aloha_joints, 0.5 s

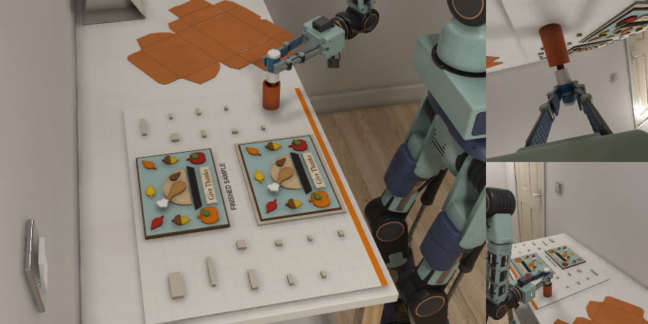R joints 64 71 -14 109 87 97 0, 369 -271 131, 91 41 -11, -41 91 0, 30. Torso joints 440. Base. Camera 711 1060 1018, -14 -74 -66, -98 20 -1
[1.113, 1.237, -0.251, 1.899, 1.522, 1.698, 0.000, 0.21, 0.440, 0.000, 0.000, 0.000]

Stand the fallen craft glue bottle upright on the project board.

[1.117, 1.261, -0.246, 1.880, 1.524, 1.695, -0.006, 0.18, 0.440, 0.000, 0.000, 0.000]
